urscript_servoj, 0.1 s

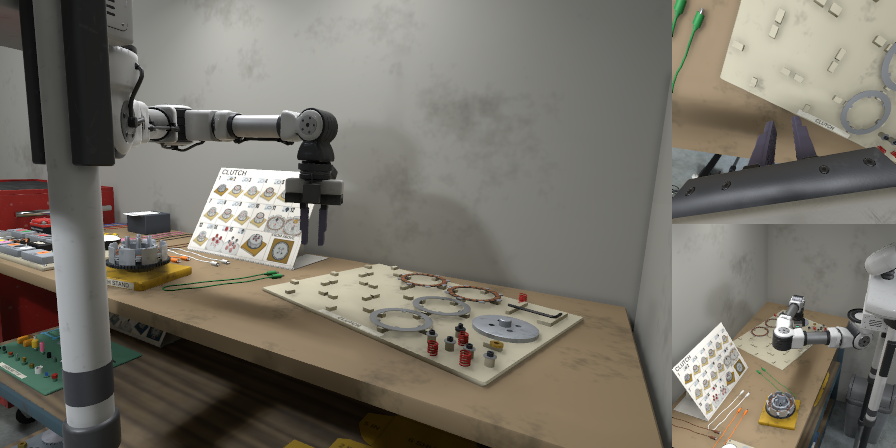R joints -33 93 88 126 86 90 69, 576 -193 143, 0 1 -100, 32 -95 -1, 23. Torso joints 686. Base. Camera -174 -592 299, 90 42 -14, 43 -90 4
servoj([-0.5788, 1.6303, 1.5413, 2.1998, 1.5006, 1.5647, 1.1979])
rq_move(202)
set_torso([0.686])
set_base([0.000, 0.000, 0.0000])

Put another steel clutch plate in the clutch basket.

servoj([-0.4192, 1.6336, 1.5535, 2.1276, 1.5033, 1.5574, 1.1620])
